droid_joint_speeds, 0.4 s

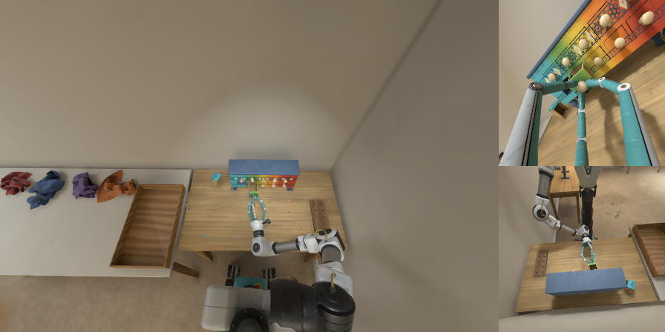R joints 43 24 -120 84 -56 -85 -64, 537 9 927, 99 17 -2, 3 -27 -96, 16, tips 0 -14 199, 13 7 199, -13 7 199. Torso joints 528. Base. Camera 44 -1 2040, 54 4 -84, 8 -100 0

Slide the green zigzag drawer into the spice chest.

[-0.03, -0.23, 0.17, -0.27, 0.21, 0.00, -0.08, 0.99, 0.000, 0.000, 0.000, 0.000, 0.000, 0.000, 0.000, 0.000, 0.000, 0.000, 0.000, 0.000, 0.000]
